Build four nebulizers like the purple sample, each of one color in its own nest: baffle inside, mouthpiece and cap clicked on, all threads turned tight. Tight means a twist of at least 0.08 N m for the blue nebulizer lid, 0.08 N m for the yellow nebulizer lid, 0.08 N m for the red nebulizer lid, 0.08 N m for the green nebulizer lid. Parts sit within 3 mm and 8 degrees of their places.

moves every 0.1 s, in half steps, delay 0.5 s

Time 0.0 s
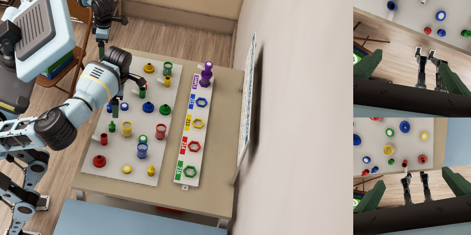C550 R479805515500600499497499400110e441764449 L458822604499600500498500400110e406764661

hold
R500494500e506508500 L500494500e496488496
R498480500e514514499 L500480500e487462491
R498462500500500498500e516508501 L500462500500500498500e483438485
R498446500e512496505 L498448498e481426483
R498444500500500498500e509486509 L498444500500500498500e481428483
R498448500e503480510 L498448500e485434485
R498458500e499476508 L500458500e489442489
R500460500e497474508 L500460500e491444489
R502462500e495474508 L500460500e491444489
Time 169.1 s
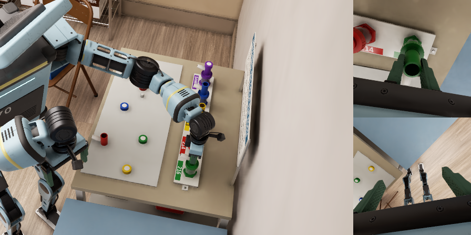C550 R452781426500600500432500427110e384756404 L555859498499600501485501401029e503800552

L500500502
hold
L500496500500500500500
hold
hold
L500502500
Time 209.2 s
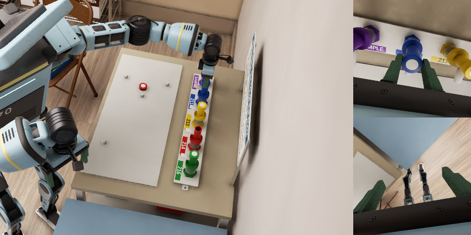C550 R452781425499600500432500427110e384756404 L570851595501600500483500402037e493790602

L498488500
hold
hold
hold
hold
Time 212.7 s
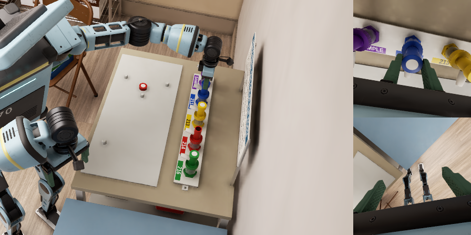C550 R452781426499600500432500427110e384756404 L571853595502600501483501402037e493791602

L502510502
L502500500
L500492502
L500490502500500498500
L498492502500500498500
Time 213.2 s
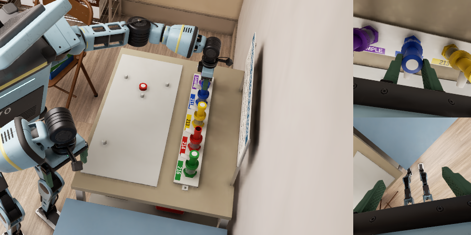C550 R452782425500600500432500427110e384756404 L570854595503600500483501401037e493792602

L500498500
hold
hold
hold
L500504500500500496500
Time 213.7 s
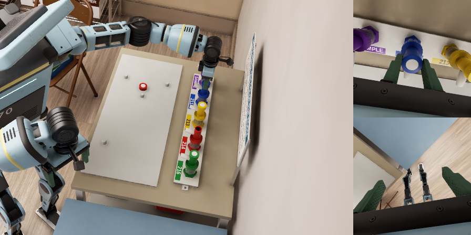C550 R453781426499600500432500427110e385756404 L571853595502600500483500402037e493791603

L500508500500500494517
L500508500
hold
hold
hold
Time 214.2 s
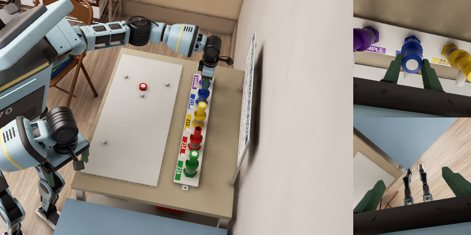C550 R453781426499600500432500427110e384756404 L571852595502600500483500402037e493791603

L500500500
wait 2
L492488503500502500500
L480480505500504500506
L451492516500508500500
L421514522500514502500
L396532530500516502500
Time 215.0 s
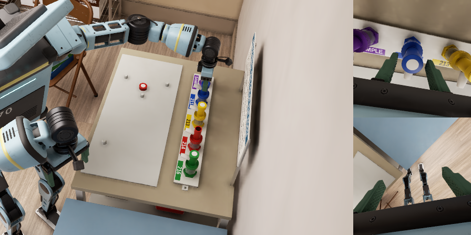C550 R452781426499600500432500427110e384756404 L570854595505600500483501402054e492791605

L384542531500518504500e435424563
L378546531500520504500e439432549
L378550531500520504500e443440538
L378552533500520504500
L382548533500518504500
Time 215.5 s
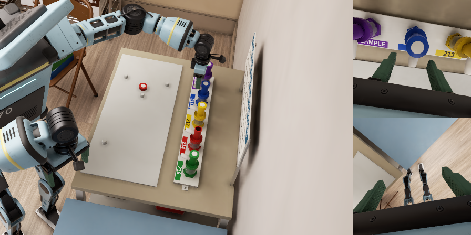C550 R453781426499600500432500427110e385756404 L561853598504600500476501403060e484784615

L384548531500518504500
L390546530500518504500
L408538525500516502500
L433526517500512502500
L467514509
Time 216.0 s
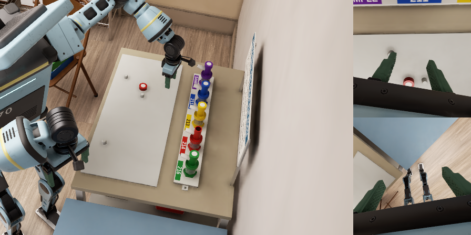C550 R452781426499600500432500427110e384756404 L529865606502600500460501409060e468766628

L490504503
L500500500
hold
L500502500
L500516500
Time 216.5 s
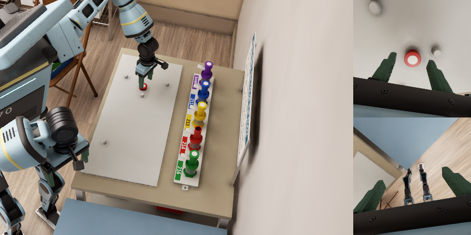C550 R452781426499600500432500427110e384756404 L503875613500600500447500415060e461758630

L500532500
L502536500
L502532500
L500518500
hold
L500500500
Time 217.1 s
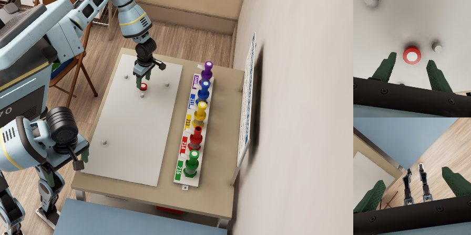C550 R452781426499600500432500427110e384756404 L501876613499600500446500416060e462758630

L500500500500500500466
hold
hold
L500500500
hold
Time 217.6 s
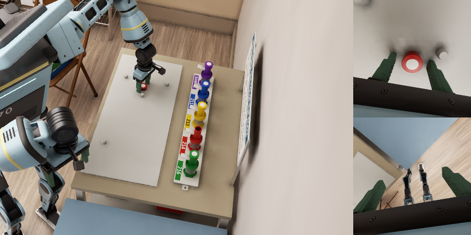C550 R453781426499600500432500427110e384756404 L501883613499600500446500416060e465762629

hold
L505474490e484490507
L516446477500500498500
L534432451498500496500
L552434424498500496500
L565442409498500496500
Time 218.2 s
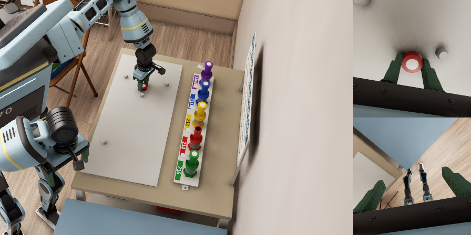C550 R452781426499600500432500427110e384756404 L501883613499600500446500416037e465762629

L569450403496500496500
L571456398496500496500
L571460398498500494500
L571464398498500494500
L573466398496500494500
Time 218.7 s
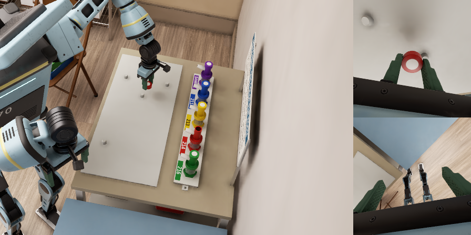C550 R452781426499600500432500427110e384756404 L508871603502600500446500416037e463759630

L572466396496500494500
L572466396498500494500
L573466398498500494500
L573468398496500494500
L571472398496500494500e555554410
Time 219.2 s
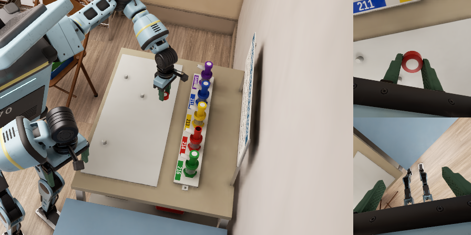C550 R452781426499600500432500427110e384756404 L527859577506600497446500416037e474770625

L567476401498500494500
L554488420498500494500
L538500445
L520504474500500496500
hold
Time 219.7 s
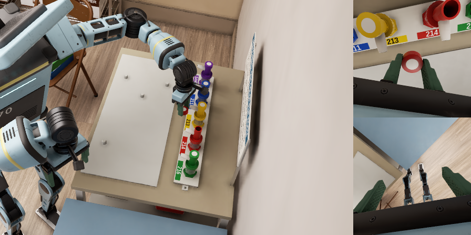C550 R452781426499600500432500427110e384756404 L547850549510599493446500416037e489790609

hold
hold
L500510502
L500516502
L500514500
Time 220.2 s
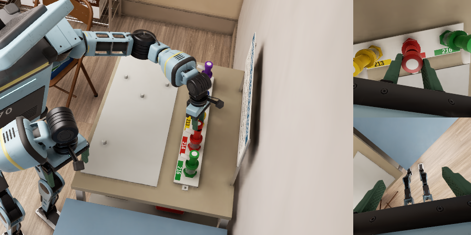C550 R453781425499600500432500427110e384756404 L560848531513599492446500416037e498797590

L502510500
L504506498
L504504496
L504504498502500504500
L502506500507500510500
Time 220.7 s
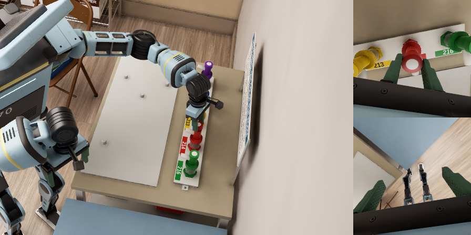C550 R452781426499600500432500427110e384756404 L560849531514599492446500416037e498798590

L500508500511500517500
L498508500514500521500
L498506500509500515500
hold
hold
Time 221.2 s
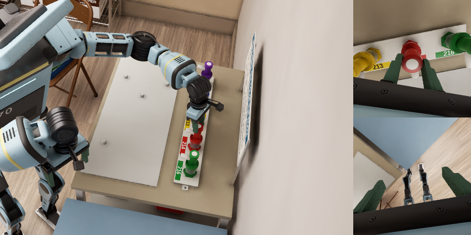C550 R452781426499600500432500427110e384756404 L561851531513599492446500416037e499799588

hold
L500510500
L500520500
L500524500
L498530500
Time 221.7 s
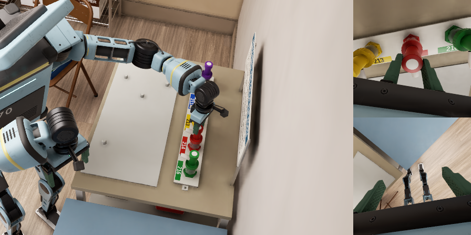C550 R453781425499600500432500427110e384756404 L560853531500600500446500416037e501800579

L498530502
hold
L500520502
L500510502
L500498502
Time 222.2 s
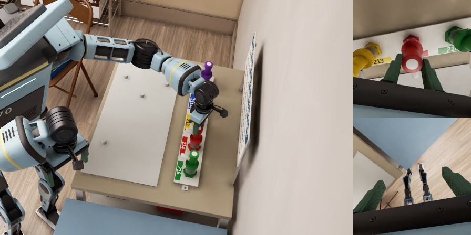C550 R452781426500600500432500427110e384756404 L560854531501600500446500416037e501800579

L500490500
L500490500
L498492500
hold
hold
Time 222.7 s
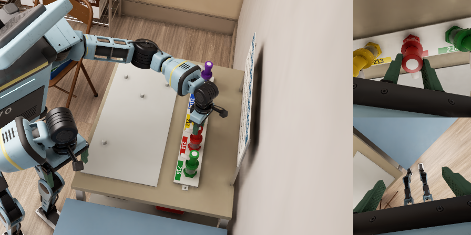C550 R452782426499600500432500427110e385756404 L560854531500600500446500416037e501800579

L500506500
L500508500500500500517
L500506500
hold
L500502500
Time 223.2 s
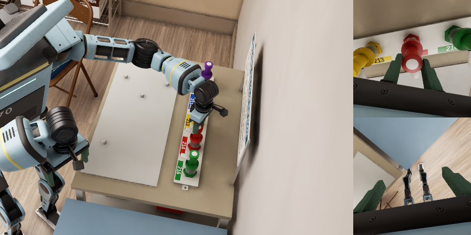C550 R452781426499600500432500427110e384756404 L560852531500600500446500416037e501800580

hold
hold
hold
L498474500
L496446500
L484422503
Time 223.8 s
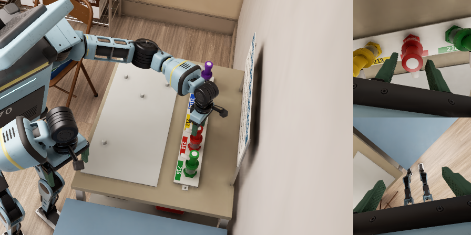C550 R452781426499600500432500427110e384756404 L560854531500600500446500416054e501800580

L464414507500502500516e498466530
L441426512
L423444516
L409462517
L409472515
L421482514
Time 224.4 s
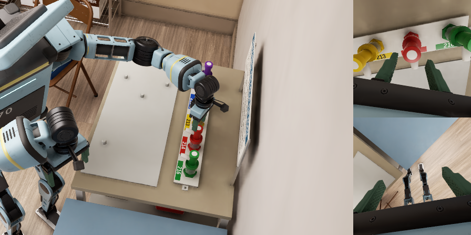C550 R453781426499600500432500427110e384756404 L560846531500600500446500416054e501797581

L443488510
L468494506
L490500501
hold
hold
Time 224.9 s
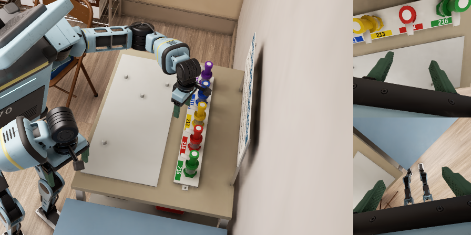C550 R452781426499600500432500427110e384756404 L539829534501600500446500416070e496791597

L500500500
hold
hold
L500500500
hold
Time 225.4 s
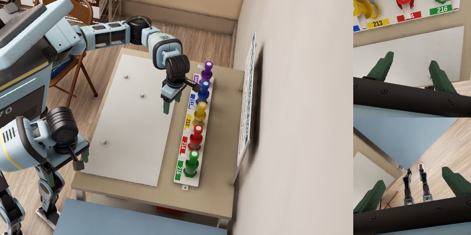C550 R452781426499600500432500427110e384756404 L531827536501600500446500416070e494789601

hold
hold
hold
hold
hold
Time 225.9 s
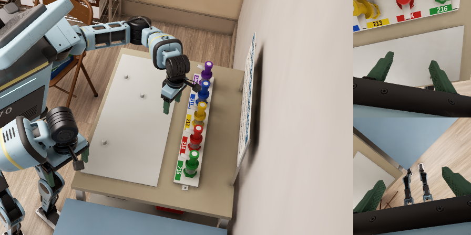C550 R452781426499600500432500427110e384756404 L531827536500600500446500416070e494789601

hold
hold
hold
hold
hold
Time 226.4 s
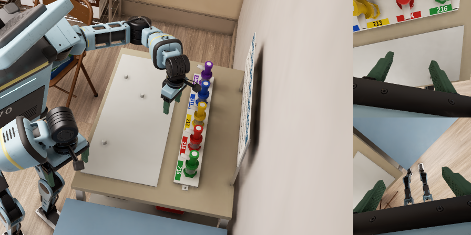C550 R452781426499600500432500427110e384756404 L531827536500600500446500416070e494789601

done
